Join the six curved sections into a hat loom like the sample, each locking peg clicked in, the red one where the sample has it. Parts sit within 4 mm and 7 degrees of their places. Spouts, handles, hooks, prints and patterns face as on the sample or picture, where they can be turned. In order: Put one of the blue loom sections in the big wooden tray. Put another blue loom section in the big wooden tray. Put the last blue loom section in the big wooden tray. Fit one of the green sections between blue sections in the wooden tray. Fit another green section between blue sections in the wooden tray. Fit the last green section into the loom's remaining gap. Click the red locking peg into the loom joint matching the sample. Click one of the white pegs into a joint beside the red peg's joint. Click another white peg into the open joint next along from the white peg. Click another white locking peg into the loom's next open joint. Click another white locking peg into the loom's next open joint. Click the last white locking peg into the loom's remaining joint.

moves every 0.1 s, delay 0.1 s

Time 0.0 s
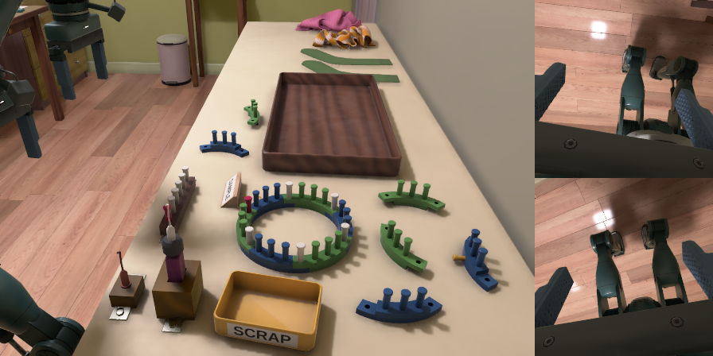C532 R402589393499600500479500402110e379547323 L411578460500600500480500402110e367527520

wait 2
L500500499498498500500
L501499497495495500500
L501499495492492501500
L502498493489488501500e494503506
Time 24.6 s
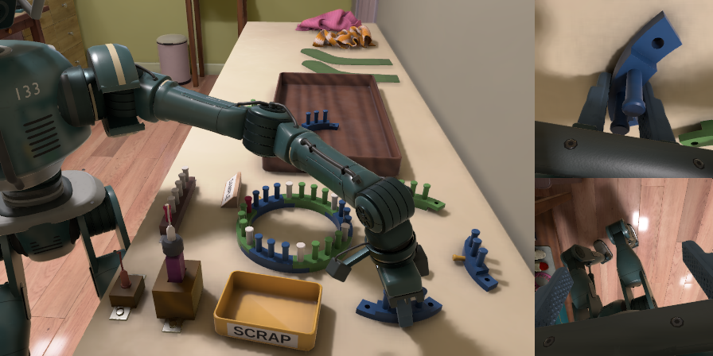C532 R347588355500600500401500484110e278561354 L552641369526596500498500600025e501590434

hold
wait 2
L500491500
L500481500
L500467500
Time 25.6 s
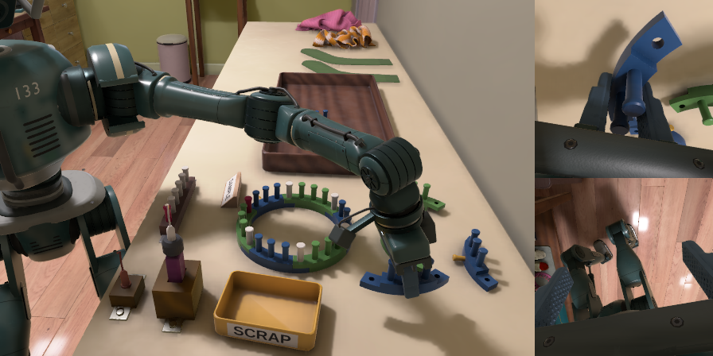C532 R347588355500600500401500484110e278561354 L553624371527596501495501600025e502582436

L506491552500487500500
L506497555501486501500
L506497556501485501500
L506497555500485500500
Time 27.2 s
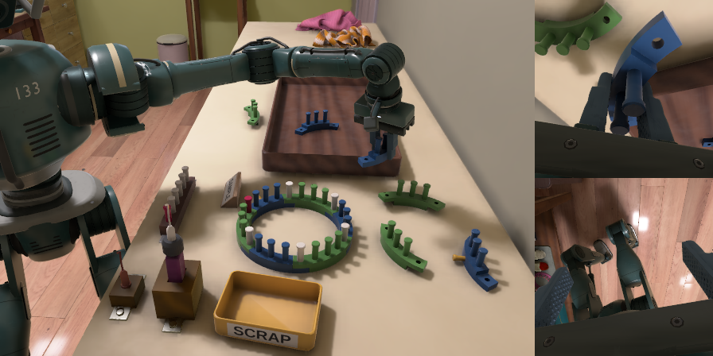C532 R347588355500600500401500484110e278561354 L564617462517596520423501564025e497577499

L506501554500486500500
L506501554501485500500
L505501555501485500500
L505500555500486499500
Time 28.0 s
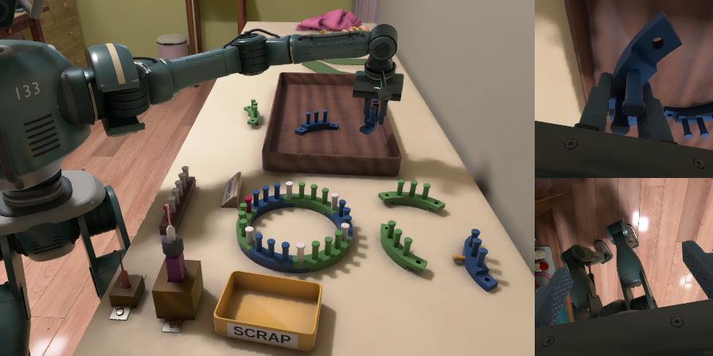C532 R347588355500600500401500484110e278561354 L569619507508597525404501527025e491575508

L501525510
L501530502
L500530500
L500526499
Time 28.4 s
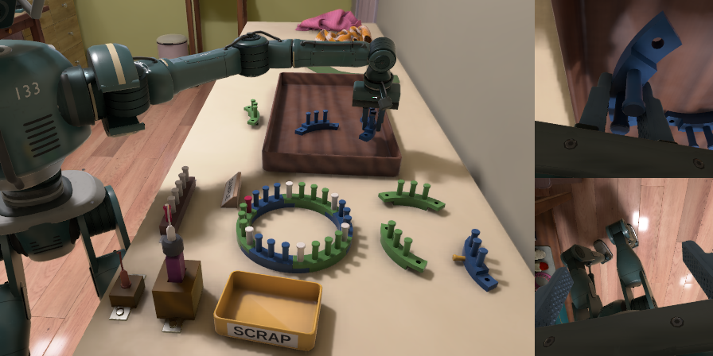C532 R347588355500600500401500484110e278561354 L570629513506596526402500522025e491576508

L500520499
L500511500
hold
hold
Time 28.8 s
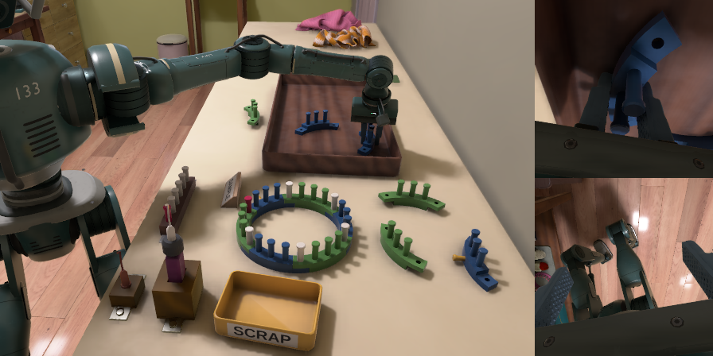C532 R347588355500600500401500484110e278561354 L570638513506596526402500522025e491577508

hold
hold
L500502499
L499504499499500499500
L499504499
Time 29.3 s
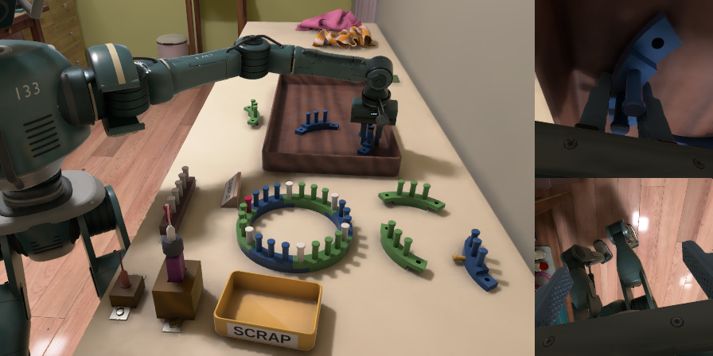C532 R347588355500600500401500484110e278561354 L570638513506596526402501522025e491577508

hold
L500501500
hold
hold
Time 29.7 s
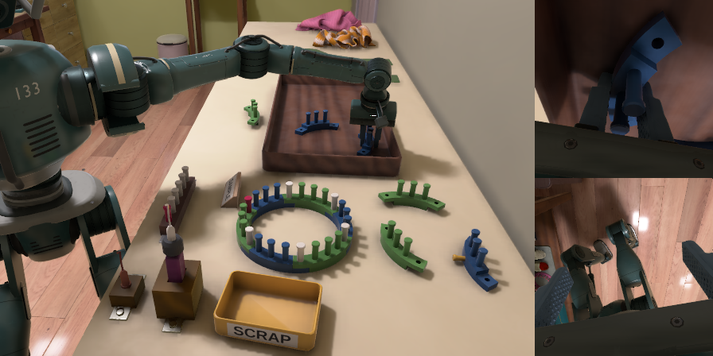C532 R347588355500600500401500484110e278561354 L569639513507597525402502522025e491577509

L500500500500500500517
hold
hold
hold
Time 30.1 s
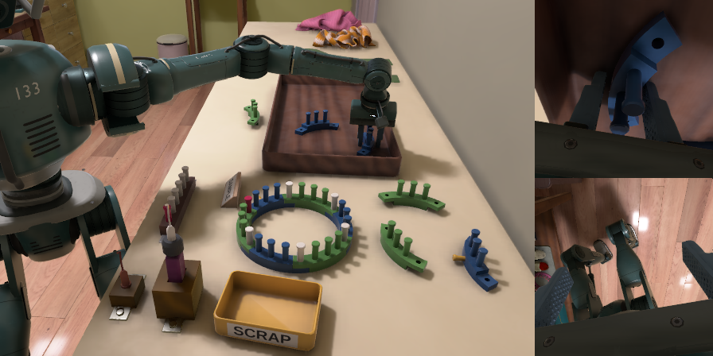C532 R347588355500600500401500484110e278561354 L569639513507597525402501522040e491577509

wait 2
L500496500
L500487500
L500475500
L500462500
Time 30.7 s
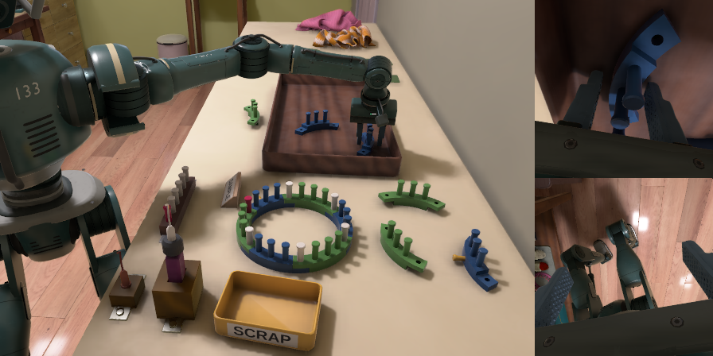C532 R347588355500600500401500484110e278561354 L569637513507597525402501522042e491577509

L502457493501503500500
L505461480502508500500
L509474465503513500500
L512488454504518499500
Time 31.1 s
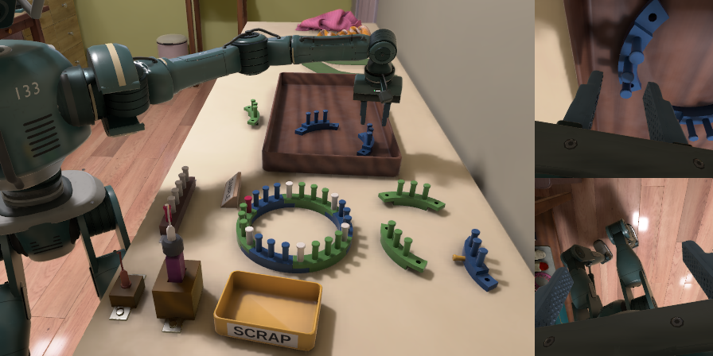C532 R347588355500600500401500484110e278561354 L570620510509596526404501527042e491575508

L514497447505521498540
L514500445505522497540
L514500445505521497540
L514500445504521497535
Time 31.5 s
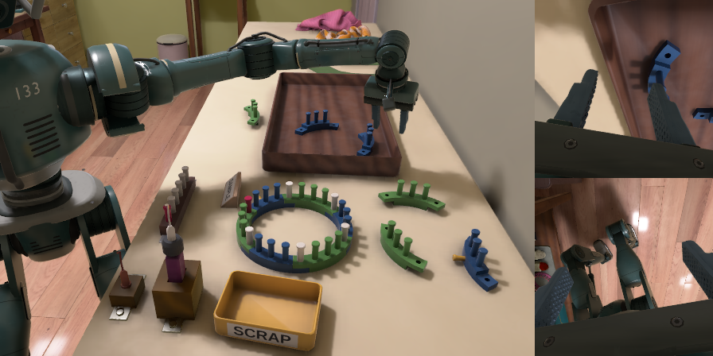C532 R347588355499600500401500484110e278561354 L575617489519594528415501553056e496576501

L515501444504521497500
L515501444504522497500
L514502444503522496500
L514502445502521496500
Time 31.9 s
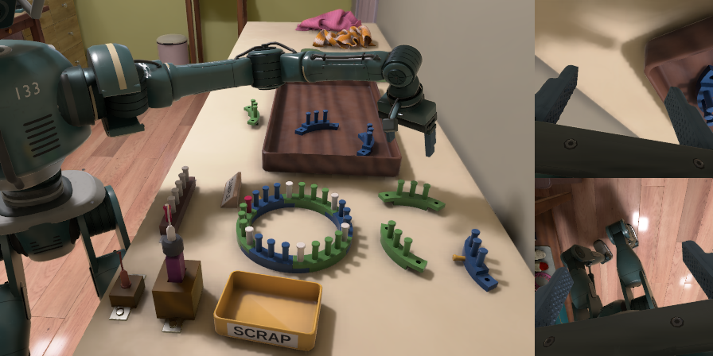C532 R347588355500600500401500484110e278561354 L581617465531591526436500577091e501579491

L514502445502521495500e509505473
Re499499501 L514503444502521495500e508503471
L514503443502521495500
L514503443502521495500
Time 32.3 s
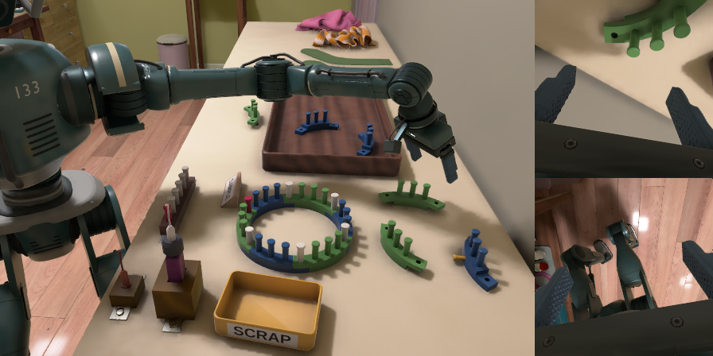C532 R347588355500600500401500484110e278561354 L587618441544588517463501593091e505581479

L513504443501521495500
L513504444500521495500
L513504446500521495500
L512504449500519495500
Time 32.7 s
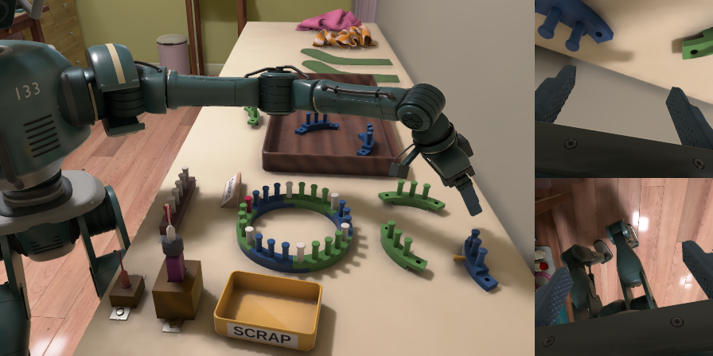C532 R347588355500600500401500484110e278561354 L592619417553584504493500600091e506584464

L509505459500515495500
L506506472499510497500
L503506486499506498500
L501503495
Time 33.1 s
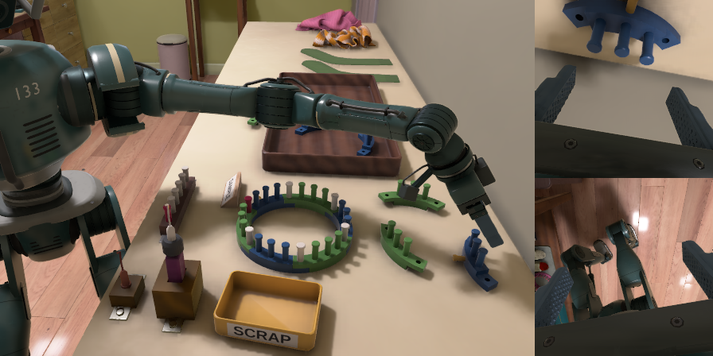C532 R347588355500600500401500484110e278561354 L596622399558581491515500599091e505585451

hold
hold
hold
L500506500500500501494
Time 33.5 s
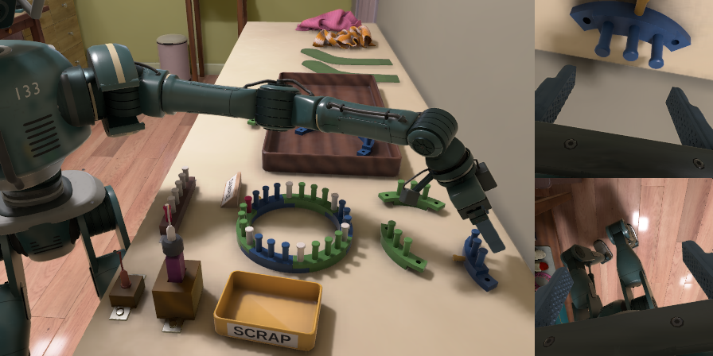C532 R347588355500600500401500484110e278561354 L596622398558580489517500598091e505585451

L500512500
L500518500501500500500
L500520500
L500518500
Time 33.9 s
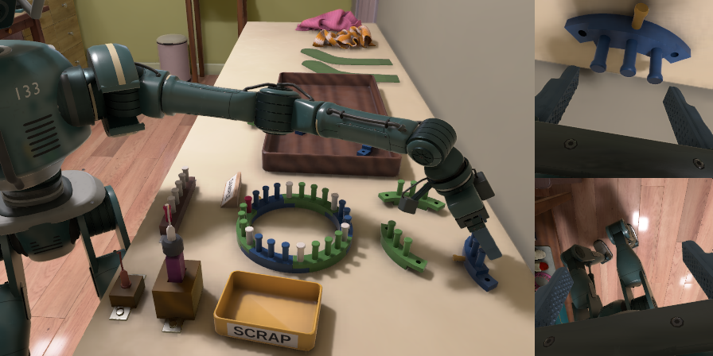C532 R347588355500600500401500484110e278561354 L596628398558581490518500598085e505587451

L500514500
L500508500
hold
hold
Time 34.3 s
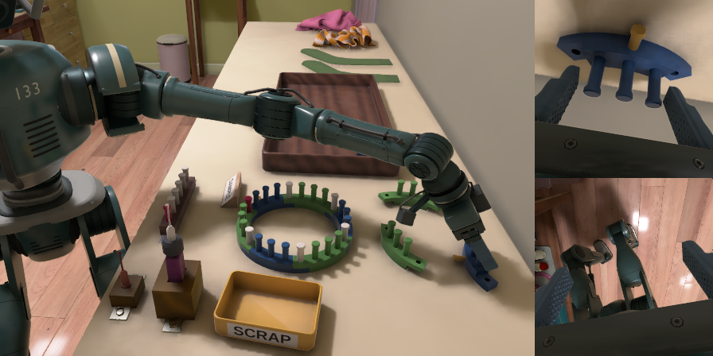C532 R347588355500600500401500484110e278561354 L596633398558581490517500598085e505589450

L500499500500500500460
L500500500500500500460
L500500500500500500460
L500500500500500500460
L500500500500500500460
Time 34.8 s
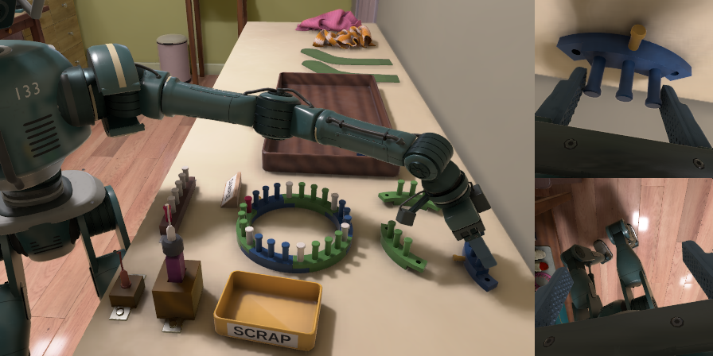C532 R347588355500600500401500484110e278561354 L596633398558581490517500598067e505589450

L500500500500500500490
L500500500500500500490
L500500500500500500490
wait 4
L500491500
L500481500
L499468500
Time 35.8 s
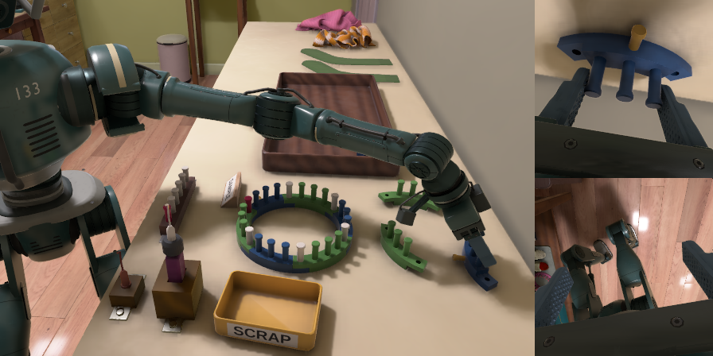C532 R347588355499600500401500484110e278561354 L596632398558581490517500598066e505589450

L498459502500499500500e502481503
L493458512500496500500
L485464524500493500500
L477479537500490500500
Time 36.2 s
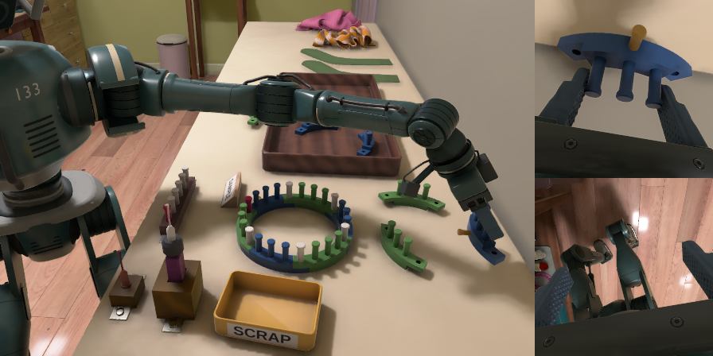C532 R347588355499600500401500484110e278561354 L595616400558581491515500599066e506582453

L473490545500488500500
L470496548500487501500
L469497548500487501500
L469498548500487501500
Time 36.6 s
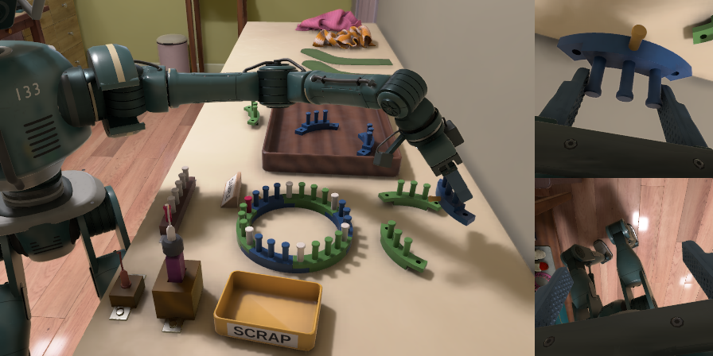C532 R347588355499600500401500484110e278561354 L584610417559581501499500600066e505582475

L469498548500487500500
L469499548500486501500
L469499548500486501500
L469499548500486501500
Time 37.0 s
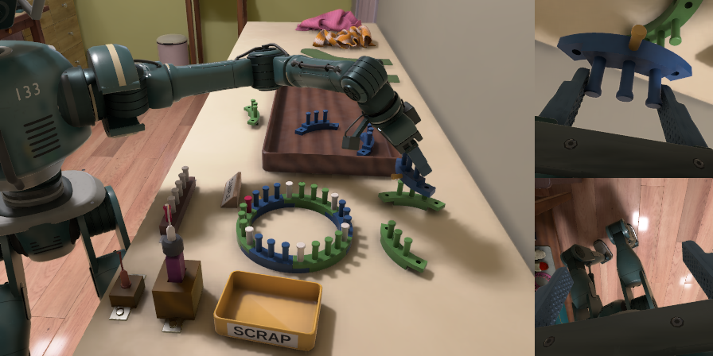C532 R347588355500600500401500484110e278561354 L571609438558581512480500598066e500579494

L469499548501487500500
L468500548501487501500e475493535
L468500548500486501500e474495532
L468501548500486501500e471495532
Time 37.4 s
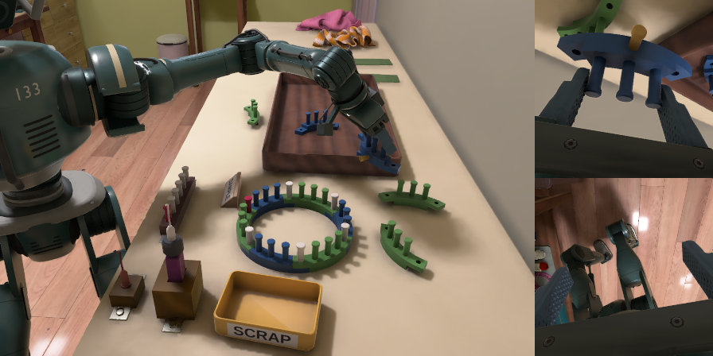C532 R347588355499600500401500484110e278561354 L558609458554581523462500592066e490575510

L468501548500487500500e467494532
L469501548500487500500e466495529
L468501548500486501500e465495526
L468501547500486501500e464497524
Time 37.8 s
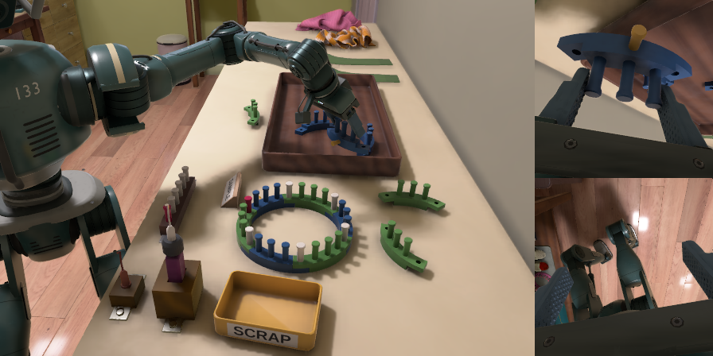C532 R347588355499600500401500484110e278561354 L545609478549581532445500583066e476572523

L469502545500487500500e463500522
L473506539500489500500
L479512532500491500500
L488520519501495501500
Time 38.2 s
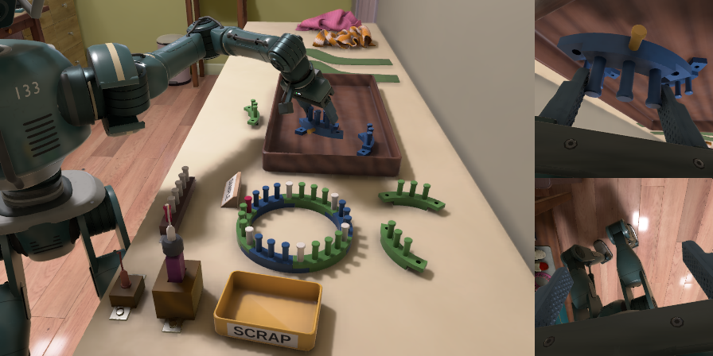C532 R347588355500600500401500484110e278561354 L533611497542581541430500572066e461572532

L495527508
L499530501500499500500e499505501
L500530500e501506500
L500526499500500500500e502505500
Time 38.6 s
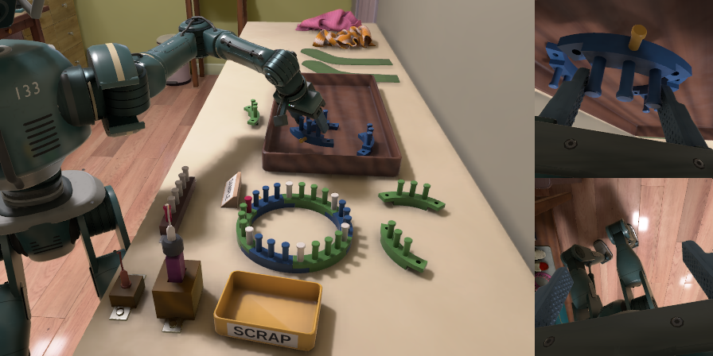C532 R347588355500600500401500484110e278561354 L530621502539581543427499568066e457572534

L500520499e504505499
L500512500e501502500
hold
hold
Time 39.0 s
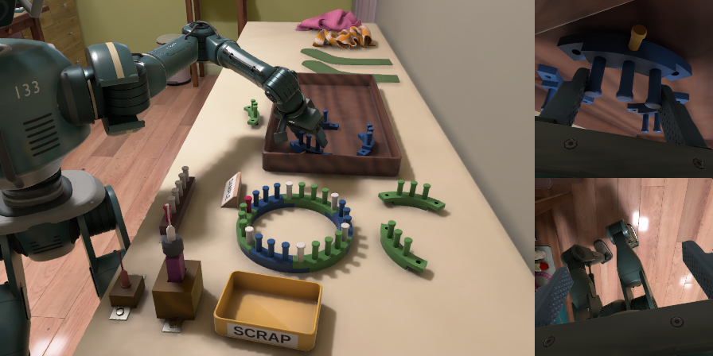C532 R347588355500600500401500484110e278561354 L530630502540581543427500568066e458574534

hold
L500501500
L501502500
L501503500
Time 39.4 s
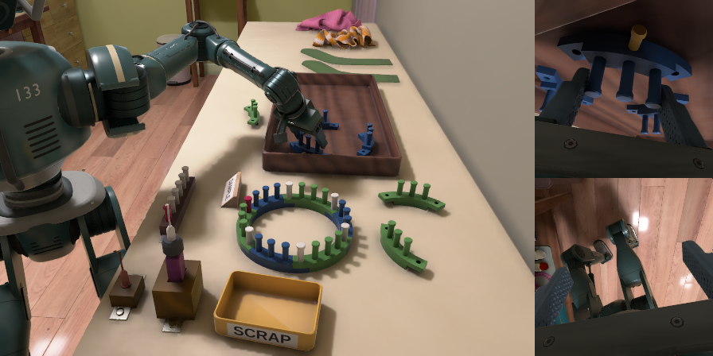C532 R347588355500600500401500484110e278561354 L529630502539581543427500568066e457574534

hold
hold
L500500499
hold
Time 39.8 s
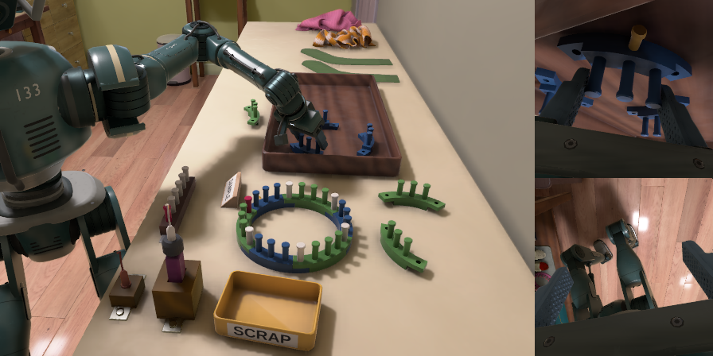C532 R347588355500600500401500484110e278561354 L530631502539581543427499568066e458574534

hold
L500500500500500500518
hold
hold
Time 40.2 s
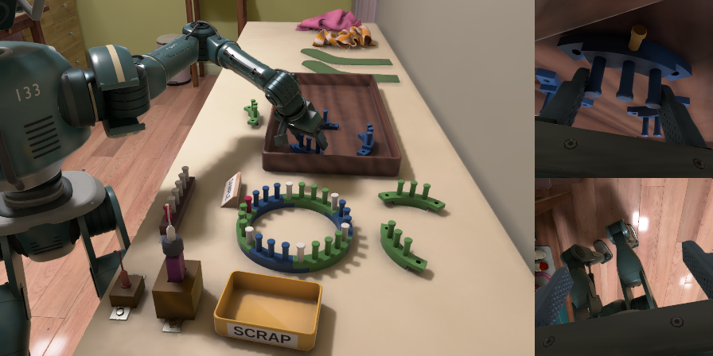C532 R347588355500600500401500484110e278561354 L530631502539581543427500568070e458574534

hold
L500498500
L500492500
L500483500
